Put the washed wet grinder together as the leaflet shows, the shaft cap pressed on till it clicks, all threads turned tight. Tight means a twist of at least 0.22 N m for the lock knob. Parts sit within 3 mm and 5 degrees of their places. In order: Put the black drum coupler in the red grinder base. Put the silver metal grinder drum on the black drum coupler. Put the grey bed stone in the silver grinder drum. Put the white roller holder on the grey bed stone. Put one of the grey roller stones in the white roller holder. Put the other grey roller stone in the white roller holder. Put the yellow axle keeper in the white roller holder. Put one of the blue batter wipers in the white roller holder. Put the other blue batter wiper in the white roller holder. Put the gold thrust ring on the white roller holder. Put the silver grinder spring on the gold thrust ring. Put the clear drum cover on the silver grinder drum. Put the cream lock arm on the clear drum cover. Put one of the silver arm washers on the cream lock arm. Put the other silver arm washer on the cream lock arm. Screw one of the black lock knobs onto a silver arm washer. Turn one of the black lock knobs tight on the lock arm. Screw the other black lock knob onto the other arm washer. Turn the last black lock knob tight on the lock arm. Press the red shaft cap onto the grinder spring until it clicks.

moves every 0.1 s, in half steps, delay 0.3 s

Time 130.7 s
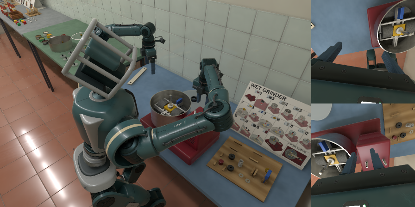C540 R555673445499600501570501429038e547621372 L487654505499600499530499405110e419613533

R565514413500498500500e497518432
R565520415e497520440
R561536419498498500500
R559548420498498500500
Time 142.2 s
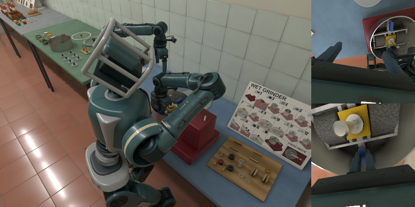C540 R502697458500600501567500426013e547615404 L502654506499600499530499405110e435613534

R500500500500500500515
hold
hold
hold
hold
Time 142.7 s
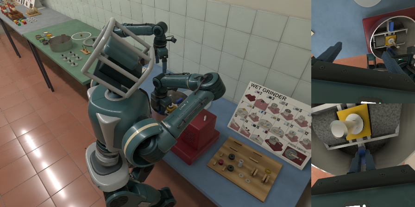C540 R502698458500600501567501426015e547615404 L502654506499600499530499405110e435613534

hold
R498488500
R498472500
R500440500
R502412498
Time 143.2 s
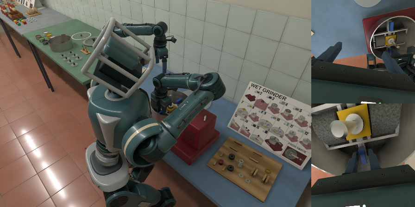C540 R502698458500600501567501426028e547615404 L502654506499600499530499405110e435613534

R504400498e493460467
R511406493500500500518e495464463
R532428482e510478453
R557454468e525492442
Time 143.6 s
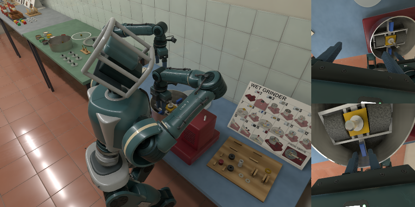C540 R502686458500600501567501426028e547611401 L502654506499600499530499405110e435613534

R578478458e534506428
R590494451e538516421
R596500448e537522417
R596500448e531524418
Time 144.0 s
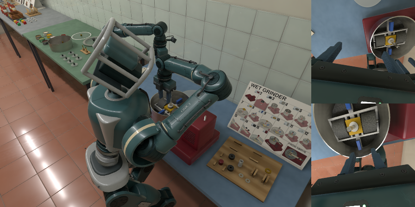C540 R508670454500600501567501426046e549605390 L502654506499600499530499405110e435613534

R596500448e522526420
R598500448e516524425
R598498448
R596500448
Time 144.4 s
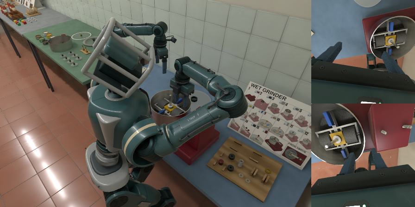C540 R528669443500600502567501426046e557610373 L502654506499600499530499405110e435613534

R596502448
R596502448
R594508449e500520454
R590520451
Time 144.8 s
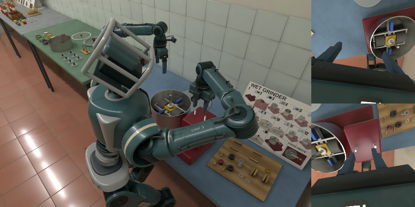C540 R550669432500600501567501426046e560616357 L502654506499600499530499405110e435613534

R584538455
R582556456
R580564458
R578566458
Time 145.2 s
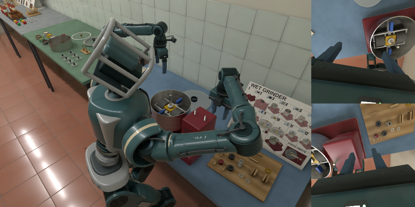C540 R570671421499600501567501426046e561621346 L502654506499600499530499405110e435613534

R578566458e503528486
R578566458498498500500
R578564458
R578566458500500498500
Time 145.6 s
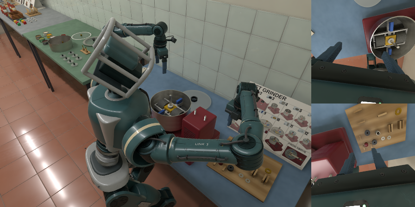C540 R587684412500600501567501426046e562630341 L502654506499600499530499405110e435613534

R578566458
R578564458
R577564460
R577566460
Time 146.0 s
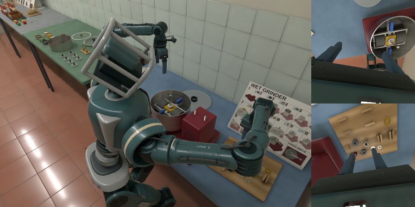C540 R604698403499600500568501427046e563636340 L502654506499600499530499405110e435613534

R579566460e513538543
R573560462e512534549
R544536477
R516512495
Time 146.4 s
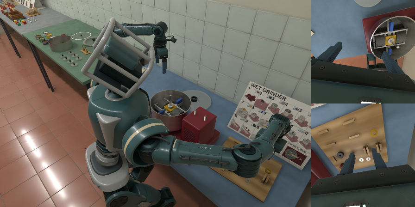C540 R621712394499600500568501427046e565644345 L502654506499600499530499405110e435613534

hold
hold
hold
hold
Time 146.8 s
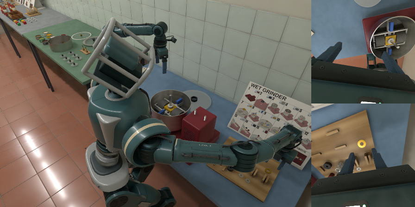C540 R631720389500600500568500427046e567650352 L502654506499600499530499405110e435613534

hold
B502502501
hold
hold
hold
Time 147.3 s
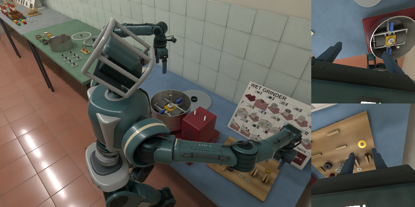C540 R631720389500600501568500427046e567650352 L502654506499600499530499405110e435613534

hold
hold
R500510500
R500518500
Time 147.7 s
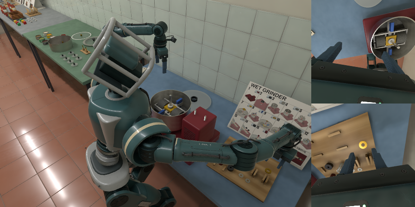C540 R631720390500600501568500427046e567650353 L502654507499600499531499405110e435613534

R500522500
R500520502
R502514500
hold
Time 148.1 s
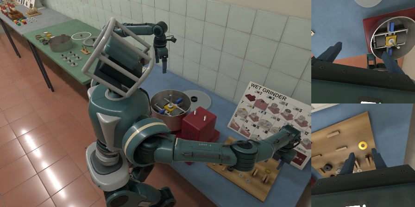C540 R631723390500600500568500427046e567651354 L502654507499600499531499405110e435613534

R500500500
hold
R500504500
R498522498500498500500
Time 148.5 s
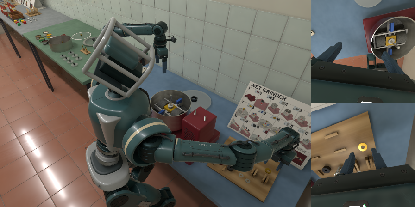C540 R632725390500600501568500427046e567652354 L502654507499600499531499405110e435613534

R498540500
R498548500
R498546500
R500534500
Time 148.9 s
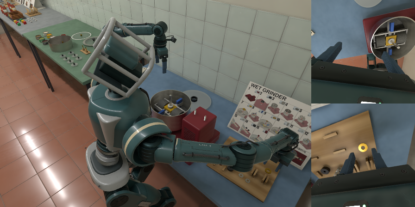C540 R631728390500600500569500427046e567653355 L502654507499600499531499405110e435613534

R500522502
R500510500
R500504500
hold
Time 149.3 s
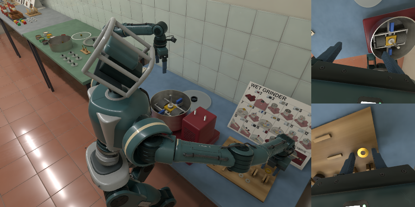C540 R631736390500600500569500427046e567658357 L502654507499600499531499405110e435613534

R500504500500500500460
R500504500500500500460
R500504500500500500460
hold
hold
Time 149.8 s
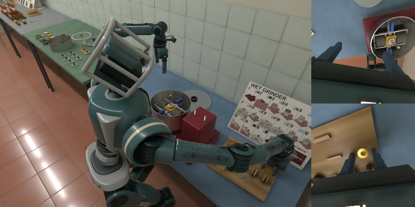C540 R631737390501600500569500427041e567659357 L502654507499600499531499405110e435613534

hold
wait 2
R500472500
R500436500e502456480
R498404500
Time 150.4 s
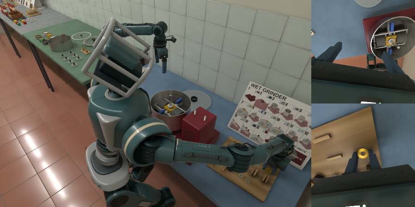C540 R631737390501600500569500427029e567659357 L502654507499600499531499405110e435613534

R494396504
R479402514500496502500
R460416527500494502500
R441428541500492502500
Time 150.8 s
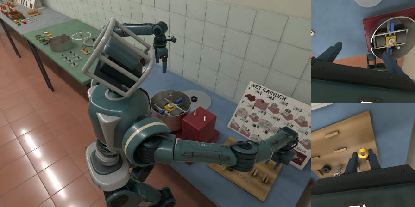C540 R631722390501600500568500427029e567652354 L502654507499600499531499405110e435613534

R428436550500490500500e490458475
R421442554500490500500e489458481
R417442556500490502500
R417442556500490502500
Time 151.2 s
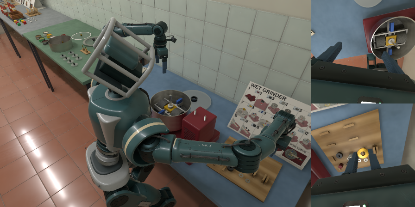C540 R621705397501600500572500431029e566642347 L502654507499600499531499405110e435613534

R419442556500490502500
R421442556500490502500
R419442556500488502500e497466518
R417444556500488502500e496462524
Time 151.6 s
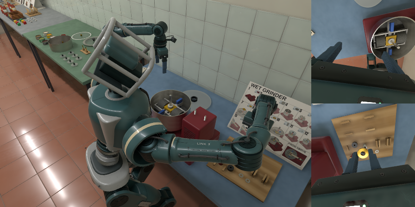C540 R601691410501600500578499437029e564633344 L502654507499600499531499405110e435613534

R417446556500490500500
R417454558500490500500
R415460561500488502500
R411468561500488502500e496470548
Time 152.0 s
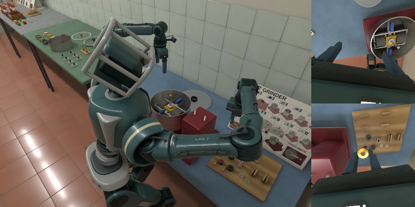C540 R586680420501600500582500443029e563627348 L502654507499600499531499405110e435613534

R411472561500488500500e494468552
R409476563502488500500e493472558
R409478563502488502500e491476563
R409482563500488502500e486476569
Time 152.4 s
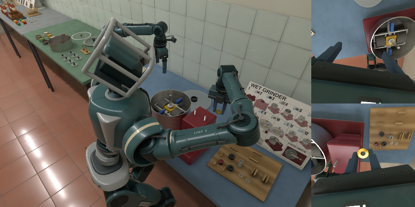C540 R567672433501600500586499450029e563621357 L502654507499600499531499405110e435613534

R407486563500488500500
R407486565500488500500
R407486563500488500500
R409486563502488500500e468480578
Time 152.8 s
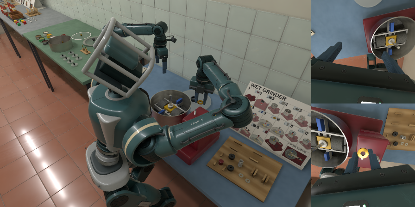C540 R545667448501600500591499459029e559614374 L502654507499600499531499405110e435613534

R409486563502488502500e462480577
R413488559500490502500e458484575
R423494554500490500500
R453512532
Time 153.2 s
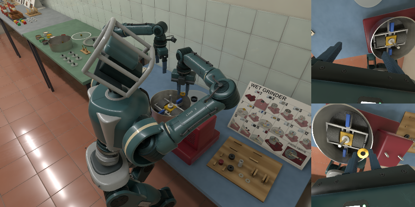C540 R527664459501600500594499466029e554611387 L502654507499600499531500405110e435613534

R485526511
R500522500
hold
hold
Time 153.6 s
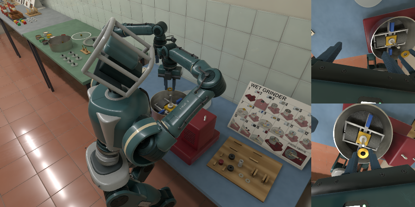C540 R513665468501600499596499471029e546609401 L502654507499600499531499405110e435613534

hold
R506518502
R508536505502500500500
R506536504
